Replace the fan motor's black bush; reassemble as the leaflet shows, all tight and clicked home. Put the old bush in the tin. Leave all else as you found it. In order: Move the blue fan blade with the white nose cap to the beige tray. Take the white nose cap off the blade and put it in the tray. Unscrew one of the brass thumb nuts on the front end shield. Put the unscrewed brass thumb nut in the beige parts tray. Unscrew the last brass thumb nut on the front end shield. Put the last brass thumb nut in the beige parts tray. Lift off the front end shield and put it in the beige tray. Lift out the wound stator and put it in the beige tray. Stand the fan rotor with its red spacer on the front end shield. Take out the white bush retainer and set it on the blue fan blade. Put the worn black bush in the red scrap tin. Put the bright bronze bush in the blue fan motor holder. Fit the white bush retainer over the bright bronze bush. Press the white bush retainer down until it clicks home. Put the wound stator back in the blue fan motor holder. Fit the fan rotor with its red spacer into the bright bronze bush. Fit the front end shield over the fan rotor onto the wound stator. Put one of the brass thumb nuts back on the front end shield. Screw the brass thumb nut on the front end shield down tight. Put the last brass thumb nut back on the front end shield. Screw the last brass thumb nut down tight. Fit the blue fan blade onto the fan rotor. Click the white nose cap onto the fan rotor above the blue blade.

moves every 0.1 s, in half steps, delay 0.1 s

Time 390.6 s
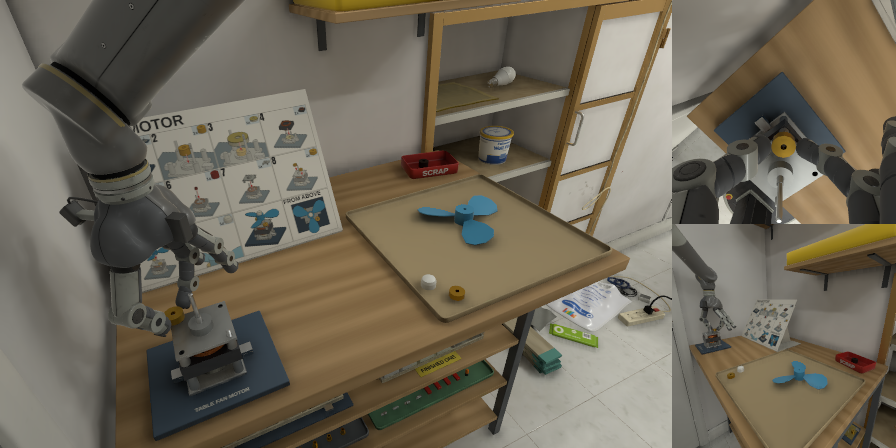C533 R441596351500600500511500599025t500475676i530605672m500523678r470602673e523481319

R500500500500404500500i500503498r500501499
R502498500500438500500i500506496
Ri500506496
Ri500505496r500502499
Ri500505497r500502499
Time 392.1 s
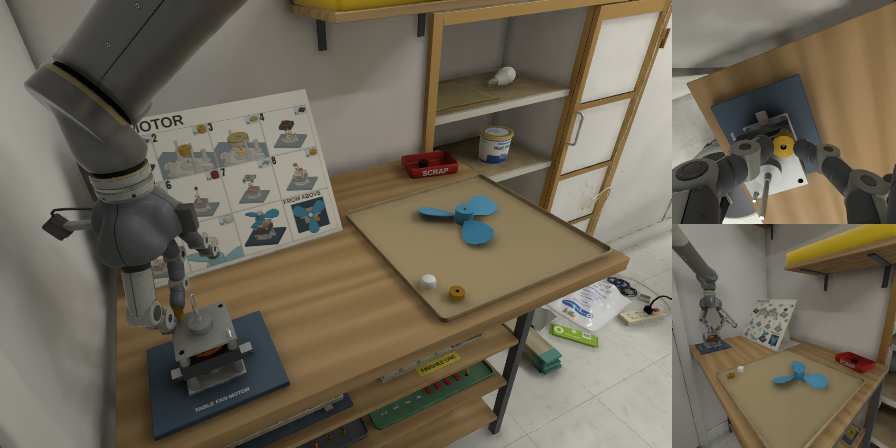C533 R441596351500600500518500598019t500477675i530614666m500520677r470611668e522481318

R500500500500604500500i500497502r500499501e496502489
R500500500500604500500
R500500500500600500500
R500500500500564498500
R500500500500524500500
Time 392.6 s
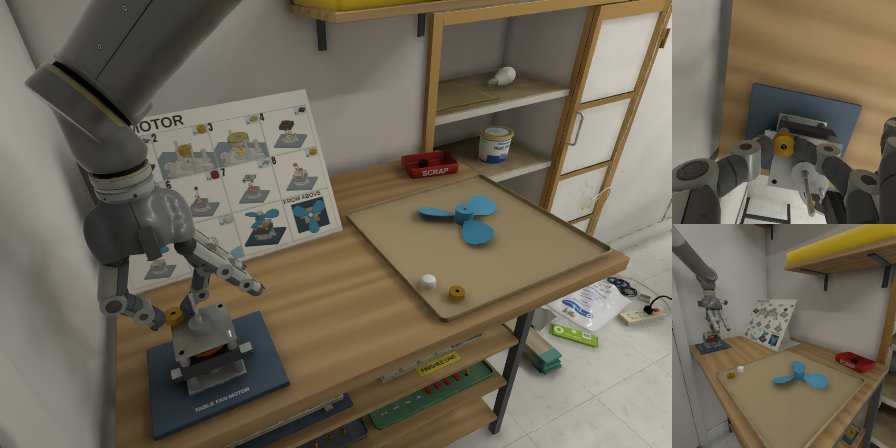C533 R441596351500600500591500541019t500478675i530606672m500520677r470608670e521482314

hold
hold
Rt500510496i500502499m500484494r500499500
R500500500500490498500t500504499i500501500m500494498r500499500
R500500500500452500500t500499500m500501500r500501500
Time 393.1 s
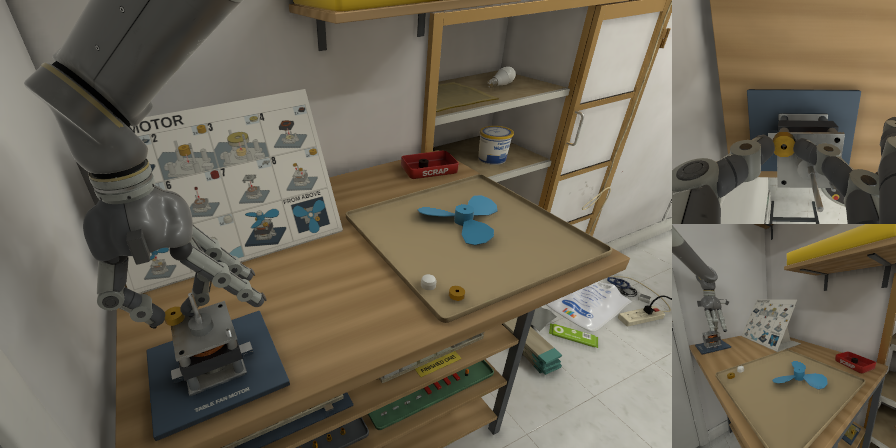C533 R441596351500600500593500538019t500478675i530606671m500520677r470607671e521482314

R502500500500412500500t500498500m500502500r500501500
R502500500500396500500t500498500r500501500
R500500502500394500500
R500498500500392500500
R502498500500394500500
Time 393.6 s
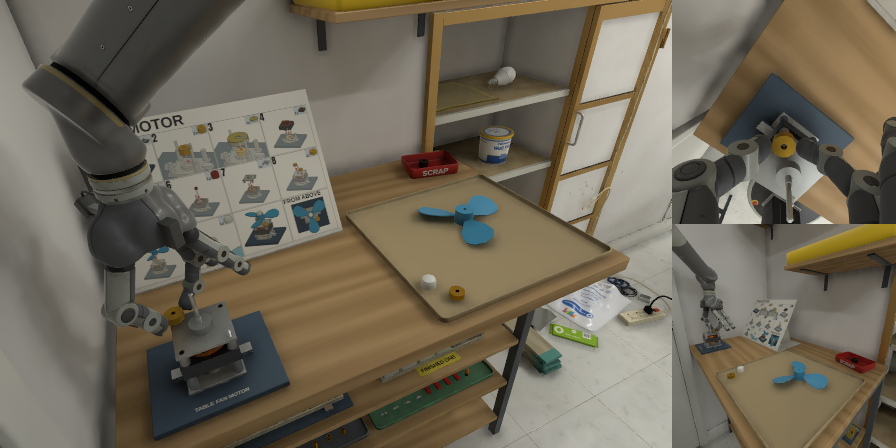C533 R441596351500600500531500595024t500475675i530606672m500523677r470609670e522481319

R502500500500396500500
R500500500500404500500
R500500500498438500500
hold
R500498500500498500500
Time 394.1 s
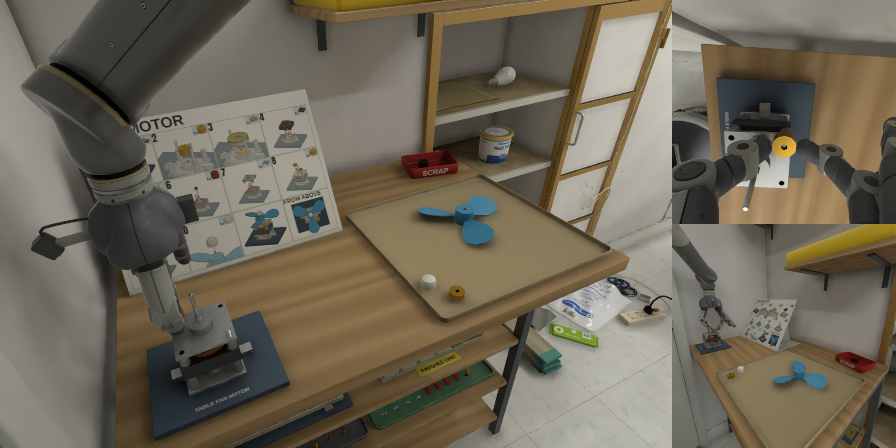C533 R441596351500600500454500589024t500475675i530605672m500523677r470608670e524482323

hold
R500500500t500502501i500514490m500498501r500514489
R500500500500502500500t500504501i500519485m500497501r500516487
Rt500499500m500496500
R500500500500504500500t500502499m500496499
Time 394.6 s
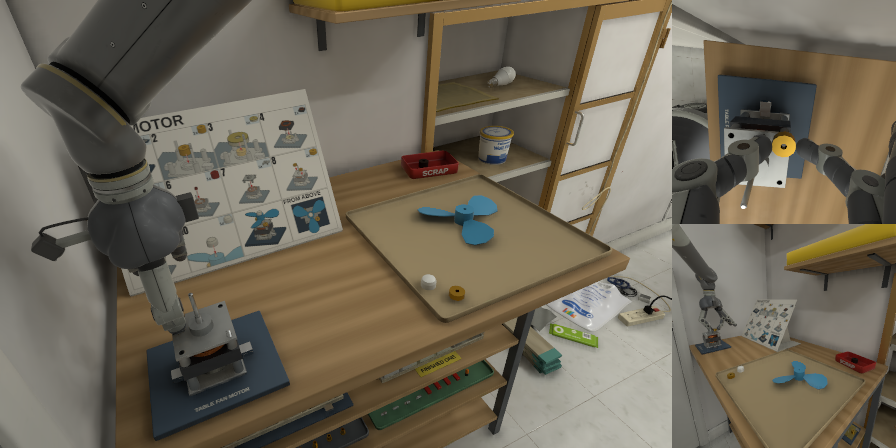C533 R441596351500600500455500589023t500476676i530618663m500522679r470618663e524481322

R502502500500508500500t500507497i500499501m500488495r500502498
R502502500500542500500t500513495i500492506m500481492r500498502
R500500500500584500500t500514495i500493506m500480492r500494505
R500500500500604500500t500514495i500492506m500480492r500493505
R500500500500606500500i500492506m500480492r500493505
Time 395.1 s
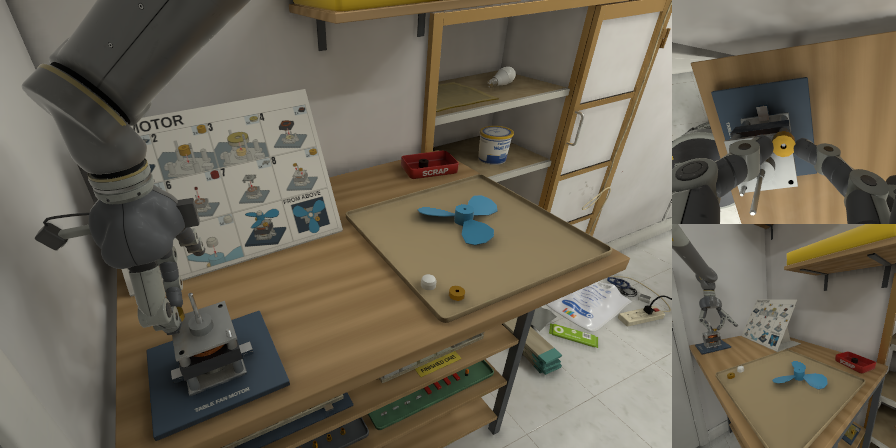C533 R441596351500600500498500600020t500477675i530617663m500520677r470616664e523482320

R500500500500604500500i500492506r500494504
R500500500502604500500i500492505r500493504
R500500500502606500500i500492505r500493504
R500500500500600500500r500493504
R500500500500564500500i500493504r500493504
